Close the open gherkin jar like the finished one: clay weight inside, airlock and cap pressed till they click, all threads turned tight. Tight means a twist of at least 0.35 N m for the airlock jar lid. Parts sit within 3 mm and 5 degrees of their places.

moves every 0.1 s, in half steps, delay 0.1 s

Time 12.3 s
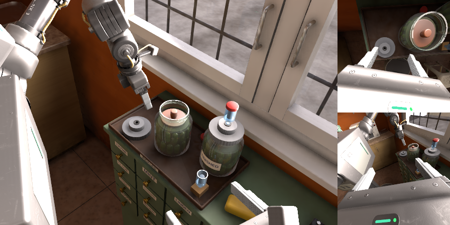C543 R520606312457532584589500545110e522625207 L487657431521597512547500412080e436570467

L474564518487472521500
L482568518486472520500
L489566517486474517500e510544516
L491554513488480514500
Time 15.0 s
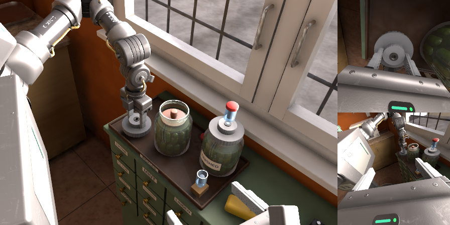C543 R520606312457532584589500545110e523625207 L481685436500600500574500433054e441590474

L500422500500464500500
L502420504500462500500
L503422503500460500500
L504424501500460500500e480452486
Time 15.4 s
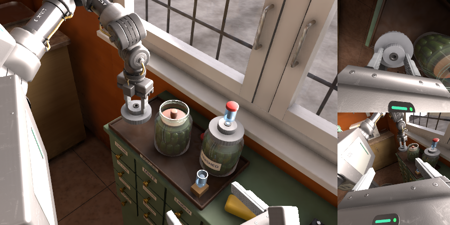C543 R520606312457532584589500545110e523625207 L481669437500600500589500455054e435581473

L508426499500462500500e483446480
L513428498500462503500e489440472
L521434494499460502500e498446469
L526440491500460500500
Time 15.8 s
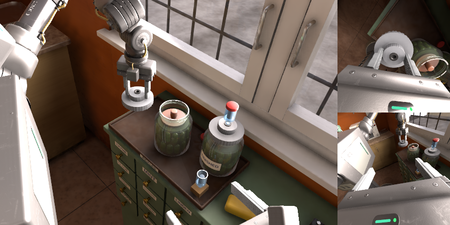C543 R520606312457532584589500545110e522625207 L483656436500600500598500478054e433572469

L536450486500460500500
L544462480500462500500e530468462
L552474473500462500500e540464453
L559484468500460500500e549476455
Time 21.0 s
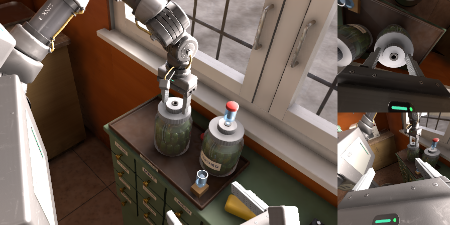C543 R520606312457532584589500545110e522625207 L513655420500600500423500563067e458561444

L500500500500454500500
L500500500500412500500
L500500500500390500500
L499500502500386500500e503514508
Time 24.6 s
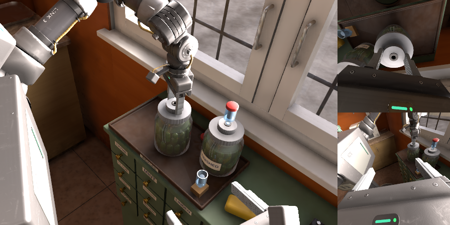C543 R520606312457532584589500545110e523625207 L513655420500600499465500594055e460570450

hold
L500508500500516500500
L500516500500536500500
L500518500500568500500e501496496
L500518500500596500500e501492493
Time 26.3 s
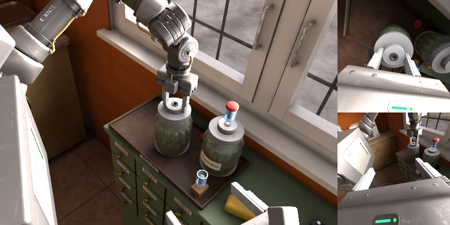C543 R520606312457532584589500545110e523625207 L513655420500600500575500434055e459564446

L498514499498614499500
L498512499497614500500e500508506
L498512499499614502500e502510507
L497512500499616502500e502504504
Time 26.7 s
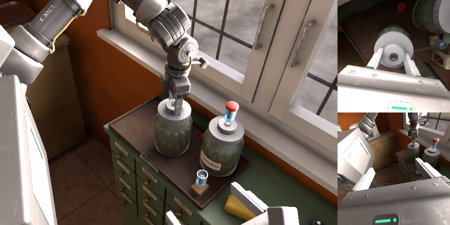C543 R520606312457532584589500545110e522625207 L513655420500600500514500401055e459564446

L497512500499616502500e502508507
L497512500499614502500e503508505
L497512500499614502500e501502498
L497510500499614502500e503506503
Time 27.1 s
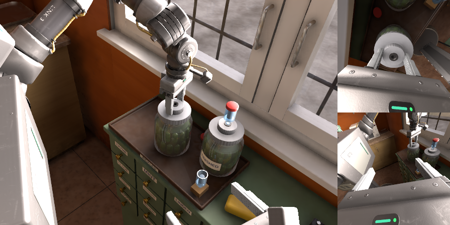C543 R520606312457532584589500545110e522625207 L513656420500600500438500422055e459564447

L499510502499614502500e503506503
L499510502499610502500
L499510502499588502500
L499510502499560502500e505512507
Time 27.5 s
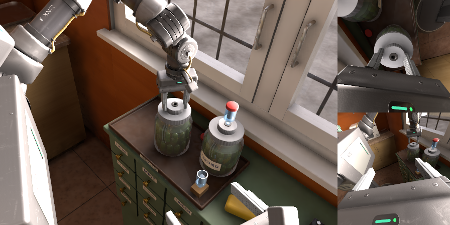C543 R520606312457532584589500545110e522625207 L513656420500600500401500487055e459564446

L499510502499534502500e505518512
hold
hold
hold
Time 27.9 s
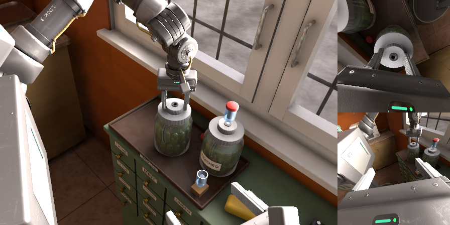C543 R520606312457532584589500545110e522625207 L513656420500600499400500504055e459565447

L499504502502504501500
L499500502502500501515
hold
hold
hold
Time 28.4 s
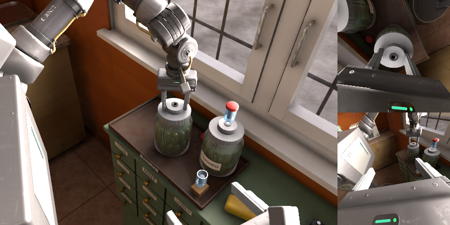C543 R520606312457532584589500545110e522625207 L513656420500600500400500504062e459565447

L500496500500500500500
L500476500
L500458500498498499500
L498458496494488500500
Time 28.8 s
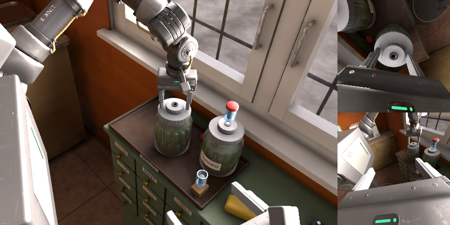C543 R520606312457532584589500545110e522625207 L513654421500600500400500504070e459564447

L500472494489476501500
L502482491484468500500
L505484488483464499500
L505486485484464497500
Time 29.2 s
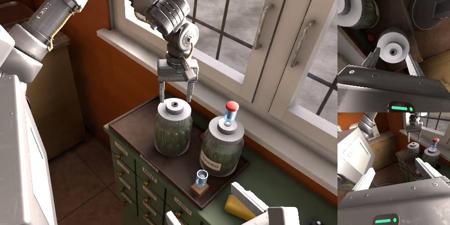C543 R520606312457532584589500545110e522625207 L513647419501600493401500489070e456563449

L506486481483464496497
L507486477484464494497
L510488477484462494500
L509494474485462493500
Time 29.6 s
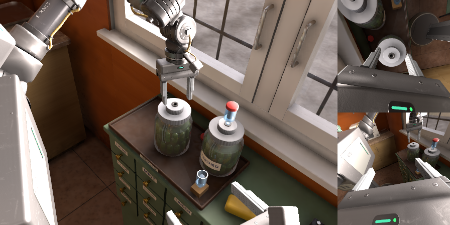C543 R520606312457532584589500545110e522625207 L515644415508598481408500460067e451567456

L509498471484464491495
L510502469485464490500
L511506465486464488497
L513516461488462490500
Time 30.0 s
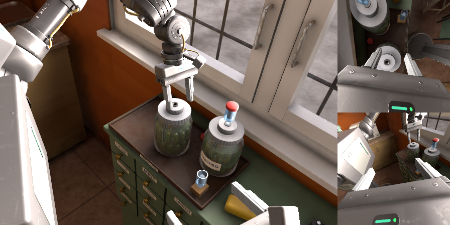C543 R520606312457532584589500545110e522625207 L517644409520595474422500438059e449572461

L512522458489464488500e506518508
L513532454488464487500e514520502
L513540451489464485500
L516548448490464487500
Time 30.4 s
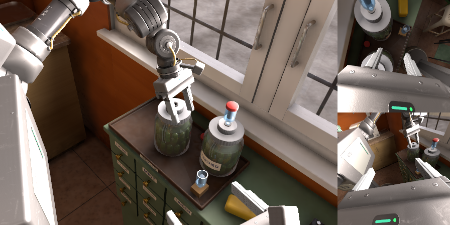C543 R520606312457532584589500545110e522625207 L519648401533591474438500421059e451574461

L518552445492464485500
L518560442493462484500
L518564439493462484500
L519566437496464483500
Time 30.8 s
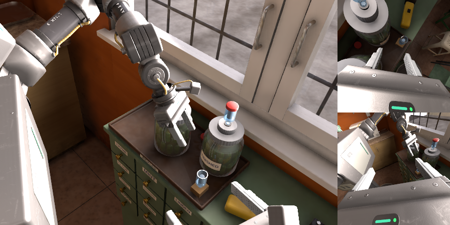C543 R520606312457532584589500545110e523625207 L523659390549585479461500408059e462580456

L518566439497466485500
L515552452498474487500e570518412
L510536467498482490500
L505518485500490494500
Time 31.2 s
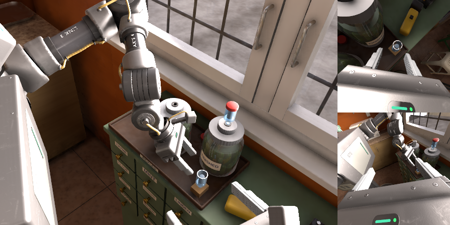C543 R520606312457532584589500545110e523625207 L526672378561579490483500401059e479586438

hold
L499500502
hold
L501502498
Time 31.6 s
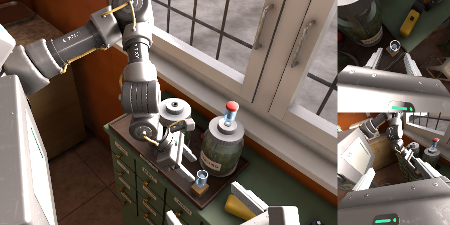C543 R520606312457532584589500545110e523625207 L527674376563577492488500401059e482587433

L514518499
L527534496
L534544497
L537544497
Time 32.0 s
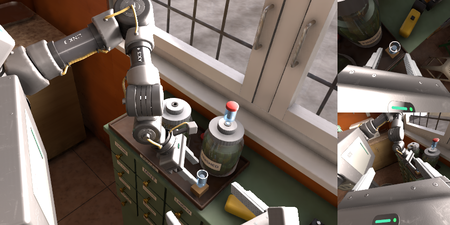C543 R520606312457532584589500545110e522625207 L529678375563577492488500401059e484591433

L531536498
L521524497498500499466
L510512498
hold
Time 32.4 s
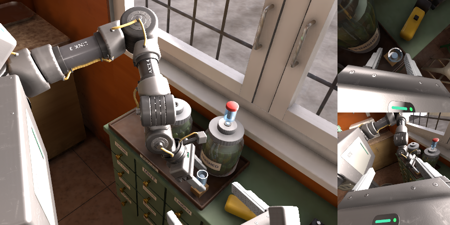C543 R520606312457532584589500545110e523625207 L536686374563577492488500401058e486600434

hold
L499500502
hold
hold
L500500500
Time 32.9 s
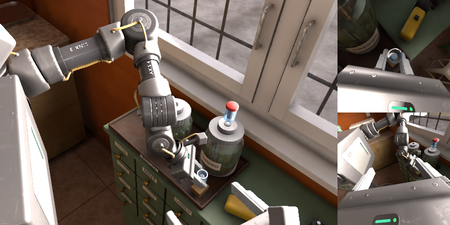C543 R520606312457532584589500545110e523625207 L536686374563577492487500401031e486600434

L500500500500500500490
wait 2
L500484500
L500468500
L499456502
L494452508e486452501
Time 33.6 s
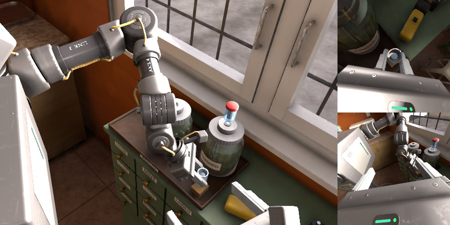C543 R520606312457532584589500545110e523625207 L536682374563577492487500401030e485596434

L488440524
L480428538500498500500
L474422552
L471420559
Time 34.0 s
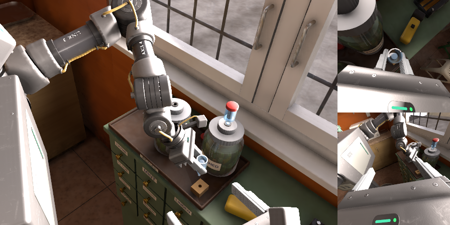C543 R520606312457532584589500545110e522625207 L533669380563577492488500401030e477583440

L471418562500498500500
L470418563
L470420566e416452552
L470424569
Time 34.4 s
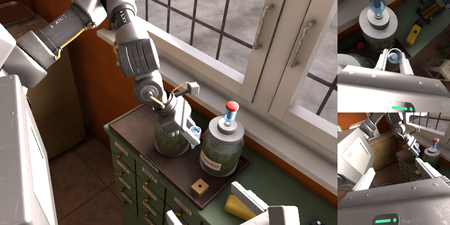C543 R520606312457532584589500545110e522625207 L527652393563577493489500401030e461573452

L469430573500498500500
L468442578
L467464579
L466486576500498503500
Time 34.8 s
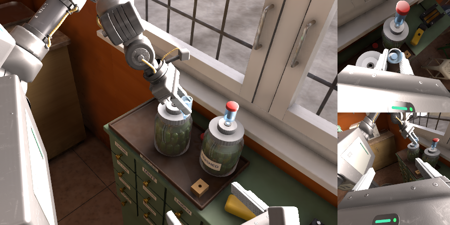C543 R520606312457532584589500545110e522625207 L521638408564577493490500400030e442571464

L471500562e441518539
L481506544500498500500e458514525
L490504521
L498502506
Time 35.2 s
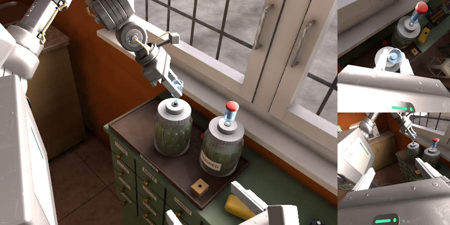C543 R520606312457532584589500545110e523625207 L516638420563577494491500400030e433574470

hold
hold
L500508500
L500516500
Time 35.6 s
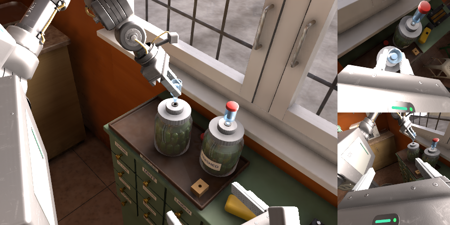C543 R520606312457532584589500545110e523625207 L515638420563577494491500400030e433574471

L498520499
L500520500
L500520500
L500520500
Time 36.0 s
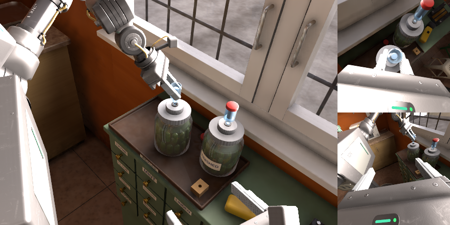C543 R520606312457532584589500545110e523625207 L515642420563577494491500400030e434576471

hold
hold
L500506500502500501500
hold
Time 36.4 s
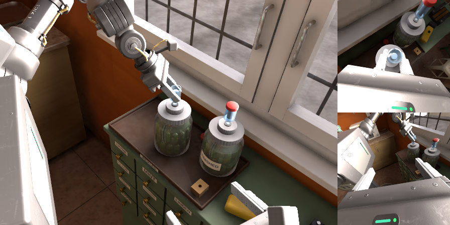C543 R520606312457532584589500545110e523625207 L515644420564577494491500400030e435577472

hold
L502514501
L503522500
L504528501
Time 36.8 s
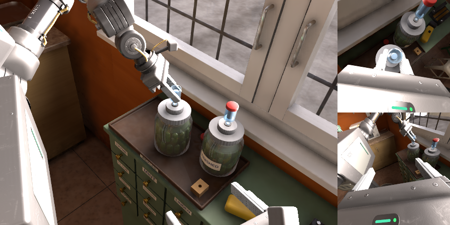C543 R520606312457532584589500545110e523625207 L515644420564577495491501400030e435577471

L507534501
L507534501
hold
L504526501
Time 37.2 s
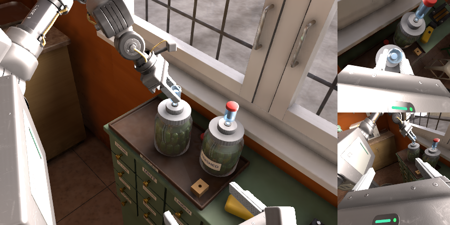C543 R519606311457532584589500545110e523625207 L515644420565576495492501400030e435578472

L503518500
L502512501
L500506500
L500502500
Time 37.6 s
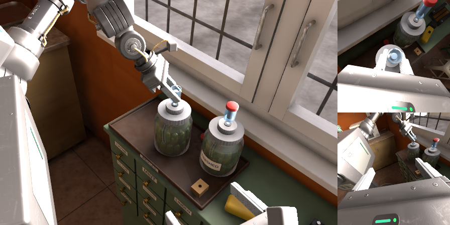C543 R520606312457532584589500545110e523625207 L515644420564577495492500400030e435578472

L500498500
hold
hold
L498498499502500501520
hold
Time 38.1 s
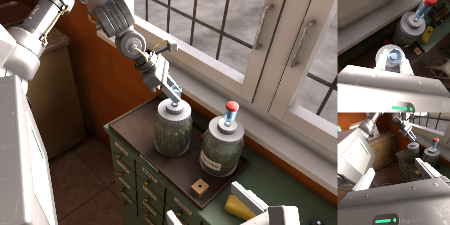C543 R520606312457532584589500545110e523625207 L515644420564577495492500400031e435578472

hold
hold
L499496502
L490480502
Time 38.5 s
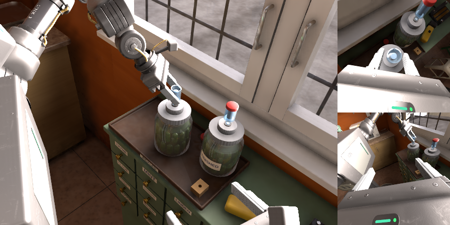C543 R520606312457532584589500545110e523625207 L515644420563577495492501400050e435577471

L479464503e472476499
L473450504500498503500e465464494
L478446505500494506500e474460488
L497450513500486513500e497458476
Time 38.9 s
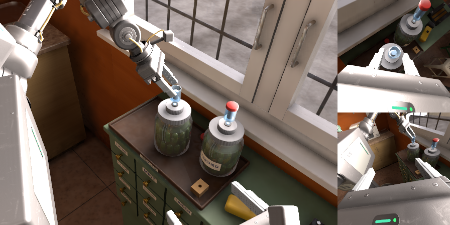C543 R520606312457532584589500545110e523625207 L511634421562578496493500400050e429571470

L520460523499478520516e520456464
L535476530499474526500
L541492532499472526530
L542510534498472524500
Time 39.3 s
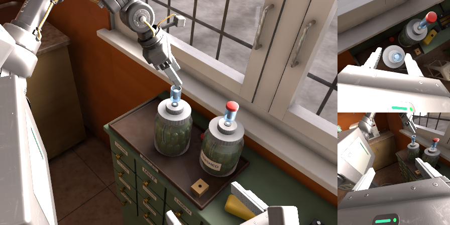C543 R520606312457532584589500545110e523625207 L517629427548587505511500401078e436563462

L542526534496472523515
L541544529495472525500
L539558525495472525500e571510460
L536572520493472523500e571518463
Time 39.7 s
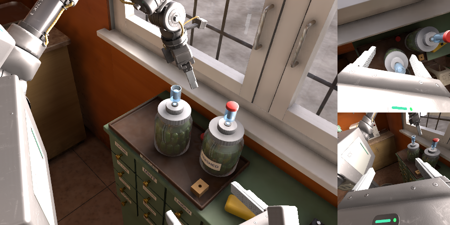C543 R520606312457532584589500545110e523625207 L525637433530595509530500405093e450565455

L534578516492470522500
L531582510489470522500
L529586506489472522500
L528588501487472521500
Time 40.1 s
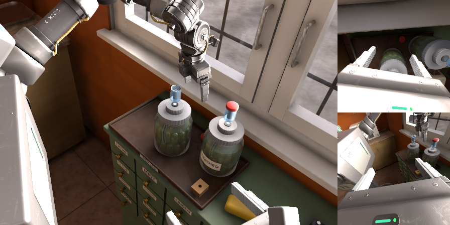C543 R520606312457532584589500545110e522625207 L531652435514599507548500412093e462571450

L529590496487472521500
L528586492486474520500
L525578490487476515500
L519560490490480512500
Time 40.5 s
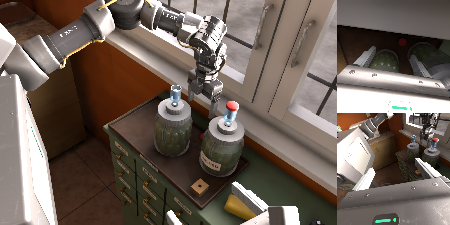C543 R520606312457532584589500545110e522625207 L537670434499600499564500423093e476585443

L512540492492486509500
L507518495
hold
hold
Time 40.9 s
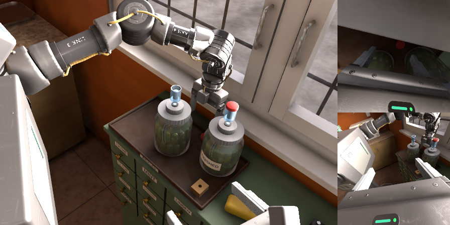C543 R520606312457532584589500545110e522625207 L539677432493600494570500429093e483593437

hold
hold
L500500500500498500500
L500510500
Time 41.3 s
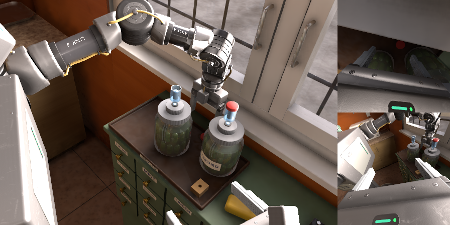C543 R520606312457532584589500545110e522625207 L539677432494600494570500429093e483593437

L500528500
L500548500
L500564500
L500566500
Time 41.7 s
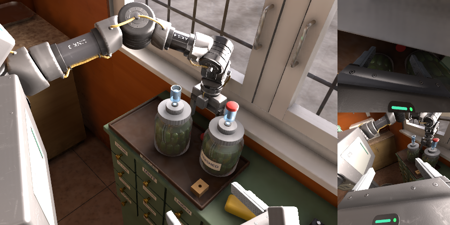C543 R520606312457532584589500545110e522625207 L539686432494600494571500429093e484599438

L500558500
L500544500
L500534500
L500520500
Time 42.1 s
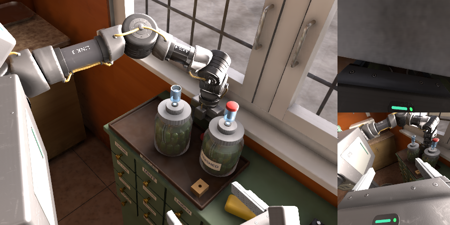C543 R520606312457532584589500545110e522625207 L540696432494600494571500429093e485606438

L499510502
hold
hold
L498498499500500500460
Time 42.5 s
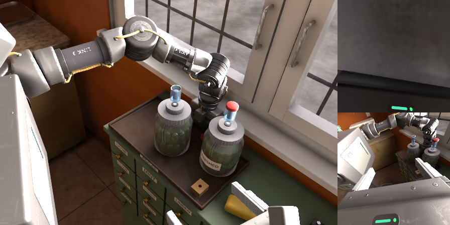C543 R520606312457532584589500545110e522625207 L539697432494600494571500429093e485607438

L500498500500500500460
L500500500500500500460
hold
L500500500500500500460
L500500500500500500460
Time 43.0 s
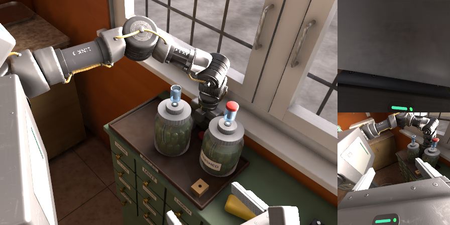C543 R520606312457532584589500545110e522625207 L539697432494600494571500429053e485607438

hold
hold
hold
hold
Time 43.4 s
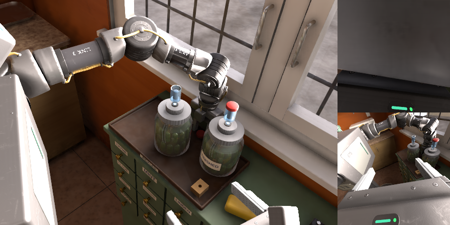C543 R520606312457532584589500545110e522625207 L539697432494600494571500429037e485607438

hold
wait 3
L500478500
L500454500500502500500
L498432499500506500500
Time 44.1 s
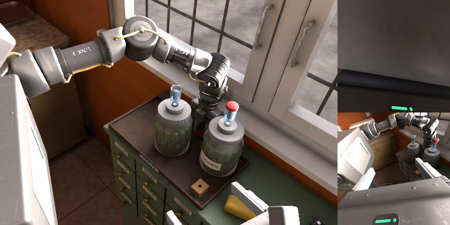C543 R520606312457532584589500545110e522625207 L540695432494600494571500429033e484604438

L495420496500510500500
L494408492500512500500e488434492
L491402489499518502500e485426487
L488398487499522502500
